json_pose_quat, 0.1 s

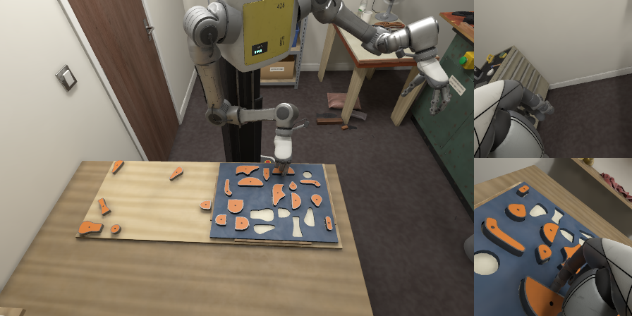R 422 -113 922, 0 -2 -100, 77 -64 1, 24, tips 14 22 134, 16 77 136, 7 48 68, -11 47 60. L 582 341 1162, 0 0 -100, -100 0 0, 104, tips 9 10 133, 25 -112 135, 6 -113 135, -11 -113 131. Base. Camera 892 -568 1737, -58 30 -75, 51 86 -6
{"right": {"position": [0.422, -0.113, 0.922], "rotation": [0.009, 0.904, 0.427, -0.003], "gripper": 0.024, "thumb": [0.014, 0.022, 0.134], "index": [0.016, 0.077, 0.136], "middle": [0.007, 0.048, 0.068], "ring": [-0.011, 0.047, 0.060]}, "left": {"position": [0.582, 0.341, 1.162], "rotation": [0.001, 0.707, -0.707, 0.000], "gripper": 0.104, "thumb": [0.009, 0.010, 0.133], "index": [0.025, -0.112, 0.135], "middle": [0.006, -0.113, 0.135], "ring": [-0.011, -0.113, 0.131]}, "base": [0.000, 0.000, 0.000]}

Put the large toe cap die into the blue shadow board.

{"right": {"gripper": 0.009, "thumb": [0.014, 0.027, 0.133], "index": [0.017, 0.072, 0.135]}}
